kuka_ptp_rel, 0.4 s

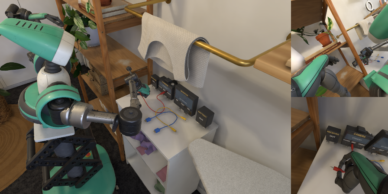R joints 95 39 -91 111 58 -67 89, 514 -6 54, -14 31 -94, 99 -5 -16, 0, tips 17 35 106, 20 55 108, 7 45 63, -10 43 56, -22 42 51. L joints 148 117 -34 127 141 -104 30, 123 315 437, 45 -30 -84, -85 17 -51, 96, tips 15 12 123, 21 -106 124, 4 -106 125, -13 -107 122, -28 -104 102. Torso joints 185. Base. Camera 149 -909 868, 31 70 -65, 91 -42 -2

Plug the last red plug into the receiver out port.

R: PTP_REL {A1 -1.01, A2 -12.96, A3 1.01, A4 -7.63, A5 -2.11, A6 -18.11, A7 33.73}
R: GRIP(0.0)
